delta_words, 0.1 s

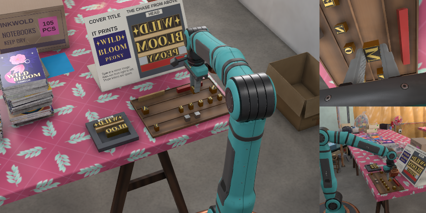R 128 1311 1589, 0 100 0, -41 0 91, 25. Camera 1378, 0 66 75, 100 1 0

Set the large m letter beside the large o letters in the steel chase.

R left 61 up 4 near 39 tipaway 0 close 5
